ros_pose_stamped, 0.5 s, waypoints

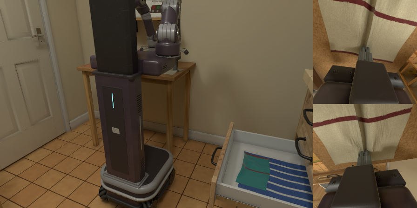R 434 -89 795, 0 0 -100, 100 1 0, 2. L 436 96 796, 0 0 -100, -100 1 0, 2. Base. Camera -1015 -653 1167, 83 41 -38, 44 -90 -2
right_pose: {position: {x: 0.4338, y: -0.0892, z: 0.7948}, orientation: {x: 0.705, y: 0.709, z: 0.000, w: 0.001}}
right_gripper: {position: 0.0020}
left_pose: {position: {x: 0.4360, y: 0.0958, z: 0.7955}, orientation: {x: -0.705, y: 0.710, z: 0.001, w: 0.001}}
left_gripper: {position: 0.0020}
base: {forward: 0.0000, left: 0.0000, turn_left: 0.000}

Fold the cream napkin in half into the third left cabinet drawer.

right_pose: {position: {x: 0.4338, y: -0.0888, z: 0.8339}, orientation: {x: 0.706, y: 0.709, z: 0.000, w: 0.001}}
right_gripper: {position: 0.0018}
left_pose: {position: {x: 0.4359, y: 0.0963, z: 0.8353}, orientation: {x: -0.705, y: 0.709, z: 0.001, w: 0.001}}
left_gripper: {position: 0.0011}
